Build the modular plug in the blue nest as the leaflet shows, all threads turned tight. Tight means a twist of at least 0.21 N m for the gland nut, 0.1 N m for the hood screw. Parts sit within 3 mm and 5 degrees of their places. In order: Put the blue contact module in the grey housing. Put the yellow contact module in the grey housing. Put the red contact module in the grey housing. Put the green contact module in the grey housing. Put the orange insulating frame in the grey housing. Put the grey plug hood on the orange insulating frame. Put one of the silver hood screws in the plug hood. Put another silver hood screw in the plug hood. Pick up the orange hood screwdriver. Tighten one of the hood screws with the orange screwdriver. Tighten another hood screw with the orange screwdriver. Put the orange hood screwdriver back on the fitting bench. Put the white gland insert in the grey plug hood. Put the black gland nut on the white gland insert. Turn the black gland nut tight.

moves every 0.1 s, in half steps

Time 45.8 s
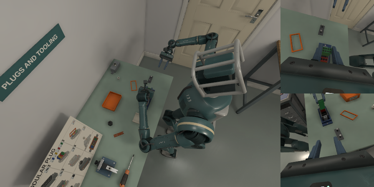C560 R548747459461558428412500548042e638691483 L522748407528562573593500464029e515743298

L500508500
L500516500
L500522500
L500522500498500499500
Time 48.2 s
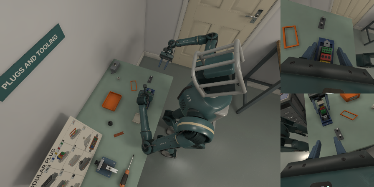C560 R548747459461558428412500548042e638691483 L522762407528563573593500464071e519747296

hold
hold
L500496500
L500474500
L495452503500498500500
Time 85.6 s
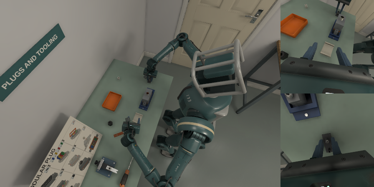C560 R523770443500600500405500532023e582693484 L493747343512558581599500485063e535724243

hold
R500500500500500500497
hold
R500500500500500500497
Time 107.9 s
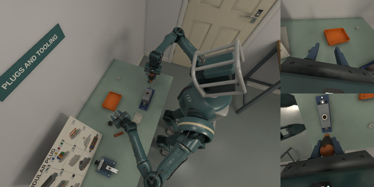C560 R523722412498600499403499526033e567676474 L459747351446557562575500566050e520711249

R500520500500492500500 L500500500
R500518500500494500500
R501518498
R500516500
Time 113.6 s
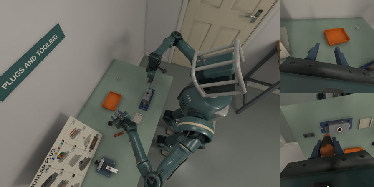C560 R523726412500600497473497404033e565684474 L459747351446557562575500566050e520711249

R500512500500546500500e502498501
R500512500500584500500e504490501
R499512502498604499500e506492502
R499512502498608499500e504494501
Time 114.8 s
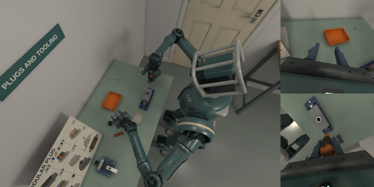C560 R523726413499600501430499572033e566677474 L459747351446557562575500566050e520711249

R502512501496610499500
R502512501496610499500
R501512498498610499500
R501512498498608499500
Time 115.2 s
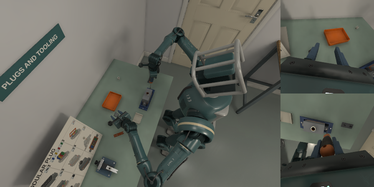C560 R523726413500600501503499600033e566675473 L459747351446557562575500566050e520711249

R501512498497608501500e504490499
R501512498497610501500e504488499
R499512497497610501500e503492499
R498512499497610501500e504490499
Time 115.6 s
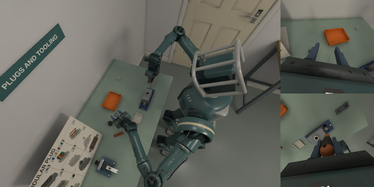C560 R523726413502600501573498568033e566672473 L459747351446557562575500566050e520711249

R498512499497610501500
R498512499497610501500
R498512499499610502500
R498512499499602502500
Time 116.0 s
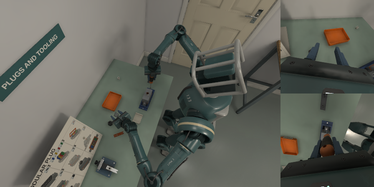C560 R523726412503600499600497496033e567669473 L459747351446557562575500566050e520711249

R497512501499564502500
R497512501499526502500
hold
hold
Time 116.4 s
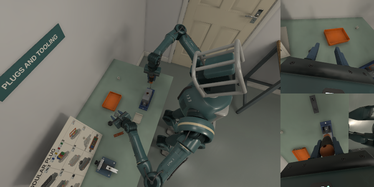C560 R523726412502600498595497468033e568669473 L459747351446557562575500566050e520711249

R497488501
R497468501499494502500
R500468500500458500500
R500486500500418500500e498500499
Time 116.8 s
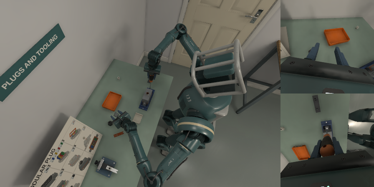C560 R523721412502600498598498480033e568667472 L459747351446557562575500566050e520711249

R500500500500398500500
R500500500500394500500
R500500500500394500500
R500500500499394502500
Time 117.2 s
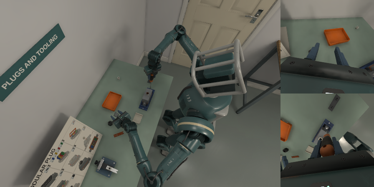C560 R523721413502600499584499554033e567670473 L459747351446557562575500566050e520711249

R500500500499394502500
R500500500500394500500
R500500500500394500500e496508499
R499500497500394500500
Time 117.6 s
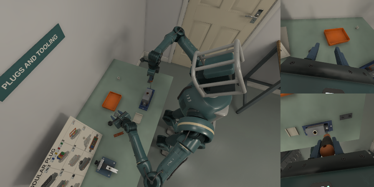C560 R523721413501600500521500598033e566673473 L459747351446557562575500566050e520711249

R498500499499396502500
R500500500499394502500
R500500500500394500500
R501500498500394500500
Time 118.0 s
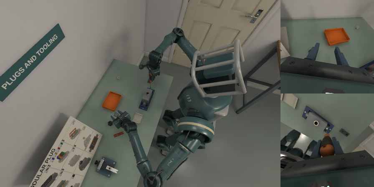C560 R523721413499600499446500584033e566676474 L459747351446557562575500566050e520711249

R498500499500394500500e499508502
R500500500500394500500
R500500500500396500500
R500500500499394502500
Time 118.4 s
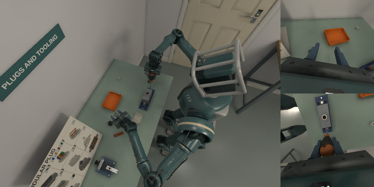C560 R523721412499600498402499522033e565679474 L459747351446557562575500566050e520711249

R500500500499394502500
R501500498500394500500
R501500498502394501500e495506496
R500498500500394500500
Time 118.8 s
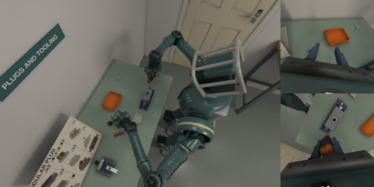C560 R523721412499600497416498446033e565682474 L459748351446557562575500566050e520711249

R500498500500394500500
R500500500500402500500
R500500500500438500500
R500500500500476500500
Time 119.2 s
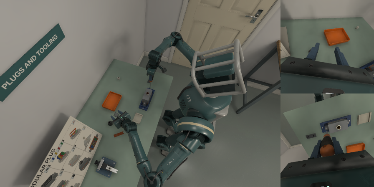C560 R523721412500600496466497406033e564684474 L459747351446557562575500566050e520711249

hold
hold
R501506498500496500500
R500510500500490500500
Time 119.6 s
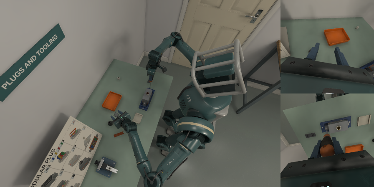C560 R523722412500600497469497405033e564684474 L459747351446557562575500566050e520711249

R500512500500488500500
R500512500500488500500
R502514501500490500500
R501514503500492500500
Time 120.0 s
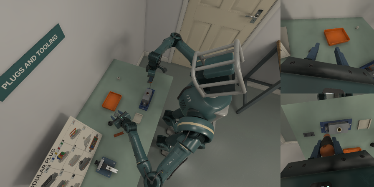C560 R523724412500600497476497403033e564686474 L459747351446557562575500566050e520711249

R499516502
R500516500500498500500
hold
hold
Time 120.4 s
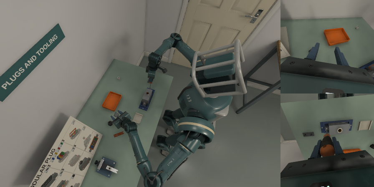C560 R523726412500600497479497402033e565687474 L459747351446557562575500566050e520711249

R500512500501500498500
hold
R500510500
R499500502
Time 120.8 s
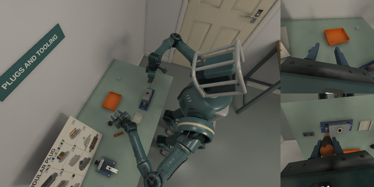C560 R523726412500600497479497402033e564687474 L459747351446557562575500566050e520711249

R499488502
R500478500
R501474498
R500484500
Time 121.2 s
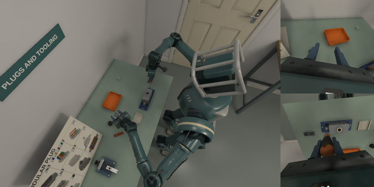C560 R523722412501600497479497402033e564685474 L459747351446557562575500566050e520711249

hold
hold
hold
R500510500500496500500
R500520500500494500500
